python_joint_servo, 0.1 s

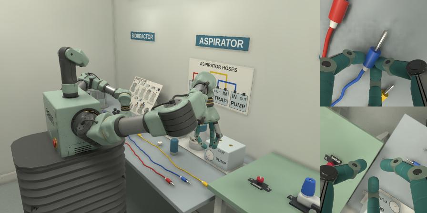R joints 137 63 -121 105 -129 133 76, 420 -448 252, 0 -26 -97, 0 97 -26, 25, tips 0 -20 147, 18 10 147, -18 10 147. L joints 101 58 -115 117 -117 86 94, 426 301 20, 0 0 -100, 48 88 0, 10, tips 0 11 143, 20 -10 145, -6 0 144. Torso joints 256. Base. Camera -219 -1017 679, 54 78 -31, 82 -57 2
right.servo_j([2.391, 1.102, -2.117, 1.830, -2.259, 2.317, 1.330])
right.gripper.move(0.025)
right.move_thumb(0.000, -0.020, 0.147)
right.move_index(0.018, 0.010, 0.147)
right.move_middle(-0.018, 0.010, 0.147)
left.servo_j([1.757, 1.007, -2.011, 2.036, -2.048, 1.509, 1.640])
left.gripper.move(0.010)
left.move_thumb(0.000, 0.011, 0.143)
left.move_index(0.020, -0.010, 0.145)
left.move_middle(-0.006, 0.000, 0.144)
torso.move(0.256)
base.move(0.000, 0.000, 0.000)

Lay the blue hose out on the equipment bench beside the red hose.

right.move_thumb(0.000, -0.021, 0.147)
left.servo_j([1.747, 1.009, -2.039, 2.028, -2.056, 1.471, 1.650])
left.gripper.move(0.000)
left.move_thumb(0.000, 0.007, 0.141)
left.move_index(0.006, -0.003, 0.139)
left.move_middle(0.007, 0.003, 0.137)
base.move(0.000, 0.000, 0.001)
